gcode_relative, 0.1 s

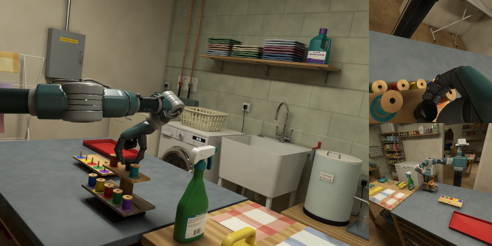R 566 -288 160, 1 1 -100, -77 64 0, 26, tips 17 27 124, 24 68 125, 7 69 125, -10 43 56, -22 41 51. Base. Camera -44 -1072 454, 72 68 -15, 69 -71 15

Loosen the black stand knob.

G91 G1 X0.0 Y0.0 Z0.0 A0.0 B0.0 C0.0 S11.4
